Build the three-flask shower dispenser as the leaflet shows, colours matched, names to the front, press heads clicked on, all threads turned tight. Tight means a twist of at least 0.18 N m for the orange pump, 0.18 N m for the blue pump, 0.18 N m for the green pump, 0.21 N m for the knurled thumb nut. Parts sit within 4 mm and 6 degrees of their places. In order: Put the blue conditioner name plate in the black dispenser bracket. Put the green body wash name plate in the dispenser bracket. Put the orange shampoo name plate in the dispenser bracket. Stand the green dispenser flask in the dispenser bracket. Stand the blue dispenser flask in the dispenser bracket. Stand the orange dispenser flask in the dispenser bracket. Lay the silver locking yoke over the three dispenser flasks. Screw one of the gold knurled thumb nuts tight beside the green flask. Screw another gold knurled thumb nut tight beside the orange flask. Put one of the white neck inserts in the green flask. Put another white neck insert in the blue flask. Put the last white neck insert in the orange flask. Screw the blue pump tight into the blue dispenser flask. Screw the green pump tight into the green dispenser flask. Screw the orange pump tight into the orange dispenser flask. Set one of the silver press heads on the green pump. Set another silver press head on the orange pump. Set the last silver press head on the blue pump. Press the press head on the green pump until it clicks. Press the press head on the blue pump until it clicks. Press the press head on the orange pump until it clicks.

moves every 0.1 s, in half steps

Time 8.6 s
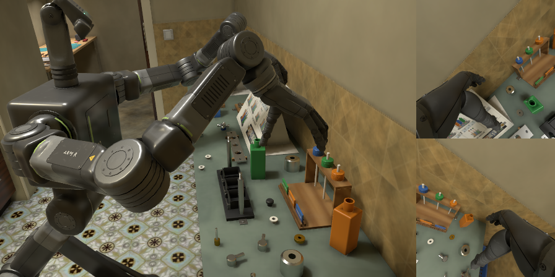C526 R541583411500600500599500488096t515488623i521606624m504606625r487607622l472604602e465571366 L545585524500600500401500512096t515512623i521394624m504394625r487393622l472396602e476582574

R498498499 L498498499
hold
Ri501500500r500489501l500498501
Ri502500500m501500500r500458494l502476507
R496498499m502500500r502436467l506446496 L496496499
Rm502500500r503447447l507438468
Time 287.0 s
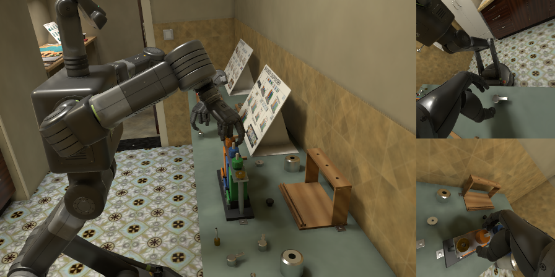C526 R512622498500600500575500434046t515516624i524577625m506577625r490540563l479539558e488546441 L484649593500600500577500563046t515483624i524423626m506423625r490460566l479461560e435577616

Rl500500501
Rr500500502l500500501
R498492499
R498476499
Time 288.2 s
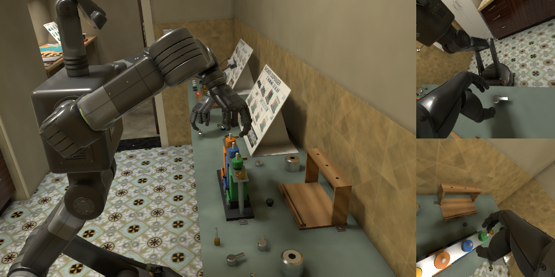C526 R516604473500600500567500426046t515517624i524577625m506577625r490540566l478539560e483536419 L484649593500600500577500563046t515483624i524423626m506423625r490460566l479461560e435577615

R515516393500514500500e486506419
R513518395500512500500
R513516395500512500500
R515516393500514500500
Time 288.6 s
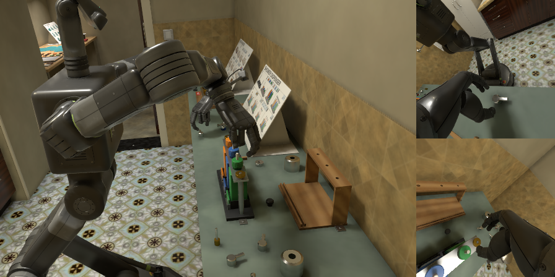C526 R519608450500600500560500420046t515517624i524577625m506577625r490540566l478539560e480539401 L484649593500600500577500564046t515483624i524423626m506423625r490460566l479461560e435577616

R515518393500514500500
R515522396500512500500
R514528398498512499500e471522435
R513542405498514499500e476526447
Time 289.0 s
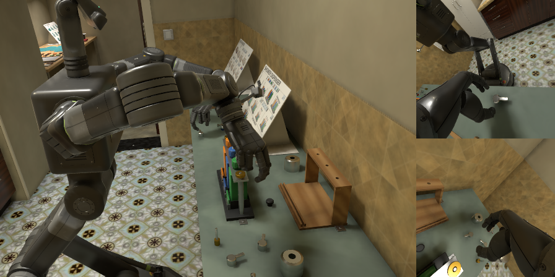C526 R522613431500600501553500415046t515517624i524577625m506577625r490540566l478539560e473544384 L484649593500600500577500564046t515483624i524423626m506423625r490460566l479461560e435577616

R510560418500514500500e486534460
R508580437500512500500
R507590457500512500500
R503594477500512500500e521562496
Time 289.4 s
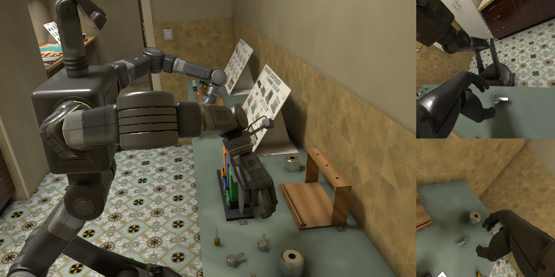C526 R524629417500600501544501410046t515517624i524577625m506577625r490540566l478539560e472553378 L484649593500600500577500563046t515483624i524423626m506423625r490460566l479461560e435577616

R499588492498510499500e525560505
R498574496498508499500e521544509
R498556499
R497538500
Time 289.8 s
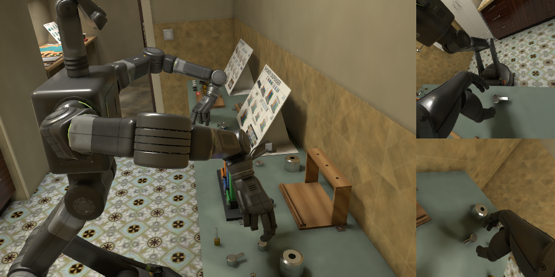C526 R524647416500600500539500408046t515517624i524577625m506577625r490540566l478539560e477563379 L484649593500600500577500563046t515483624i524423626m506423625r490460566l479461560e435577616

R497522497
R497510497
hold
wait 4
R499496502
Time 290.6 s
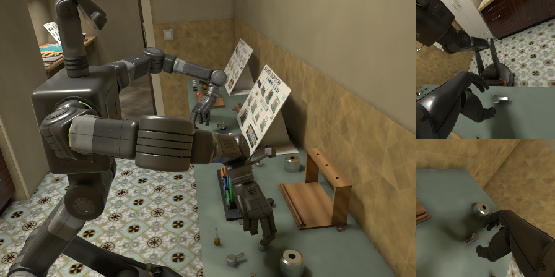C526 R524649415500600500539500408046t515517624i524577625m506577625r490540566l478539560e478564380 L484649593500600500577500563046t515483624i524423626m506423625r490460566l479461560e435577616

hold
hold
hold
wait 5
R506526499t500503500i500497500m500497500e504532498
